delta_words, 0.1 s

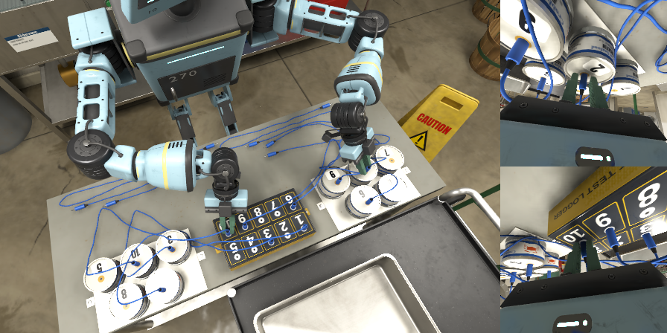R -74 801 196, -1 82 -57, 100 0 -2, 12. L 346 795 385, 45 82 -35, 62 0 78, 22. Base. Camera 876, -1 90 44, 100 1 0

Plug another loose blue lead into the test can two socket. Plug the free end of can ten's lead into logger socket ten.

R right 1 down 2 away 1 tipaway 0 open 15 L left 2 up 4 away 2 tipaway 0 B500500500
